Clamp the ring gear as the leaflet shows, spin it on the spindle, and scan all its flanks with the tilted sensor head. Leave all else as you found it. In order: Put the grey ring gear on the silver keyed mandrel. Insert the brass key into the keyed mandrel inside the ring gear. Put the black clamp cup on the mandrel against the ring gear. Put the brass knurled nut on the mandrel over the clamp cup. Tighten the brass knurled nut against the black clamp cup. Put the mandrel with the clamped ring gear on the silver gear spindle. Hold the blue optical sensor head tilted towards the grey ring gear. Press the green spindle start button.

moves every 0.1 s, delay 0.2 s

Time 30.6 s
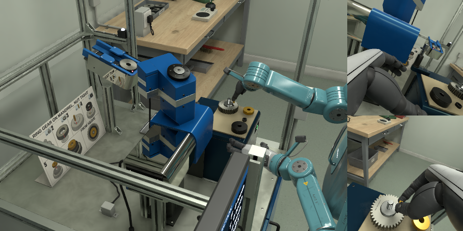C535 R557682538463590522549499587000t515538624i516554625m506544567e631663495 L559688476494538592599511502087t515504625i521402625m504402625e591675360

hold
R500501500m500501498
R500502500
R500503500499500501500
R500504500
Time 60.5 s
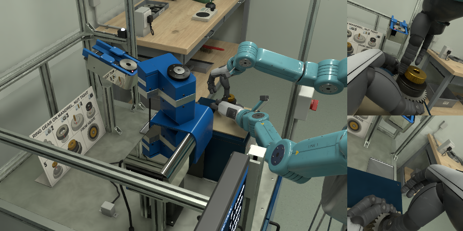C535 R541684548500600499442501581052t521512625i521579625m504579625e627648516 L553693540515542589597511478065t516493624i522418626m505410625e576657423

R509500465t499500500 Lt501471497i498516497m500514499
R528501473501492500500t501493501
R540501493500482500500t502491501 Lt501469496i498518497
R531501503500466499500t501493501e545506528
R513501504500456499500t498496500
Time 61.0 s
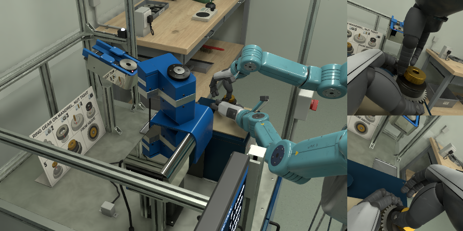C535 R547684540500600500435500576045t517519624i521579625m504579625e631653515 L553693540515542589597511478065t516494625i521418626m504410626e575657423

R501499502500468500500t500499500
R499499501499487501500
hold
hold
R500500499t500503500i500497500m500498500
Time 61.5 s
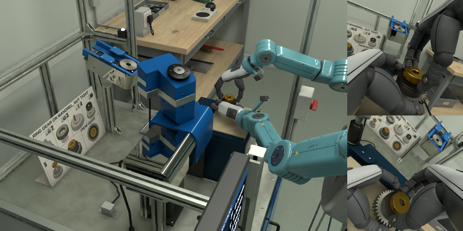C535 R552684541500600500408500538050t515514624i521579625m504579625e645653524 L553693540515542589597511478065t516494625i521418626m504410626e575658422

R499500498t500509500i500491500m500492500
Rt500512500i500488500m500489500
R499500500500501499500t500512500i500488500m500489500
R500500500500507500500t500501500i500498500m500501500
R500501500500515500500t501510497i500492497m500500499
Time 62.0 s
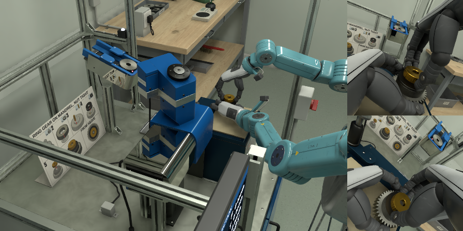C535 R552684540500600500408500538036t515521625i521572626m504571625e645653524 L553693540515542589597511478065t516494625i521418626m504410626e575658422

R500501500500519500500t502522494i499486496m501497498
R500500501500519499500t504529490i499481494m501492497
R500500501501519499500t505528491
R500500501501519500500t507529491i498479494m500490497
R500500501500519500500t508529491
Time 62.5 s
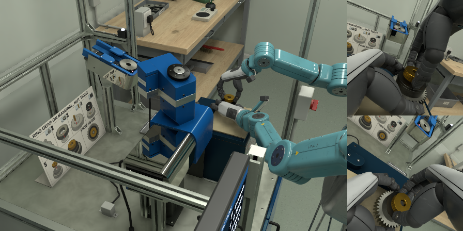C535 R552684540500600499422501562033t512523624i522570625m505571625e642655521 L553693540515542589597511478065t516494625i521418626m504410626e575658422

R500500502500520499500
R501500502500520499500t511530490
R501500501500518499500
R501500501500512499500
hold
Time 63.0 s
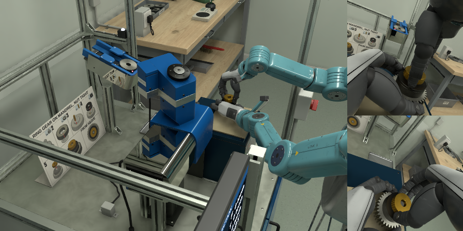C535 R552684540500600499450501586032t510523624i523569625m504570625e635656514 L553693540515542589597511478065t515494625i521418626m504410626e575658422

Rt513530490
hold
R500500500500500500500 L500500500500500500500
hold
Rt513531490
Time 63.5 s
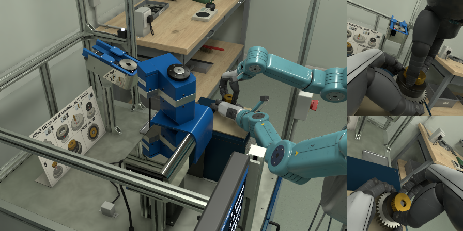C535 R552684540500600499453501588032t511523624i523569625m504570625e634656514 L553693540515542589597511478065t515494625i521418626m504410626e575658422

hold
Rt512526492i498483495m500492498 Lt501473497i499515498m501512499
R500500501500500500500t504511498i499493498m500497499 Lt500489500i500506500m501505500
R501500501500498500500t499500500i500501500m500501500 L499500499t500501500i500499500m500499500
R501501501500497500500t499499500 Lt500501500e496498500
R501501501500497499500t499499500i500502500m500502500 L499501500500499500500t500501500i500497500m500498500
R500500501500496499500t499498500i500502500m500502500 Lt500502500i500497500m500498500e495497501
